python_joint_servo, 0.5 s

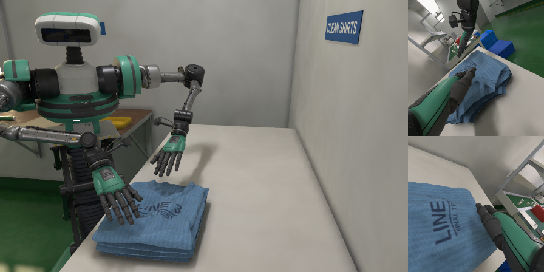R joints 83 23 -93 87 43 -58 72, 586 19 86, 5 10 -99, 99 14 6, 29, tips 55 104 74, 27 143 97, 4 153 102, -18 145 97, -39 123 86. L joints 26 90 -43 127 83 -26 -8, 410 238 91, 11 -11 -99, -73 66 -16, 28, tips 55 -104 74, 26 -141 100, 4 -153 102, -18 -145 98, -40 -123 85. Torso joints 268. Base. Camera 1398 -137 589, -84 44 -32, 47 88 0
right.servo_j([1.455, 0.409, -1.628, 1.522, 0.742, -1.018, 1.249])
right.gripper.move(0.029)
right.move_thumb(0.055, 0.104, 0.074)
right.move_index(0.027, 0.143, 0.097)
right.move_middle(0.004, 0.153, 0.102)
right.move_ring(-0.018, 0.145, 0.097)
right.move_little(-0.039, 0.123, 0.086)
left.servo_j([0.446, 1.574, -0.749, 2.214, 1.440, -0.453, -0.137])
left.gripper.move(0.028)
left.move_thumb(0.055, -0.104, 0.074)
left.move_index(0.026, -0.141, 0.100)
left.move_middle(0.004, -0.153, 0.102)
left.move_ring(-0.018, -0.145, 0.098)
left.move_little(-0.040, -0.123, 0.085)
torso.move(0.268)
base.move(0.000, 0.000, 0.000)

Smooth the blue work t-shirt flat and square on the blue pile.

right.servo_j([1.445, 0.587, -1.645, 1.741, 0.715, -1.057, 1.292])
right.move_thumb(0.056, 0.104, 0.074)
right.move_little(-0.039, 0.123, 0.085)
left.servo_j([0.541, 1.425, -0.837, 2.289, 1.070, -0.558, 0.206])
left.gripper.move(0.029)
left.move_index(0.027, -0.144, 0.096)
left.move_middle(0.004, -0.154, 0.102)
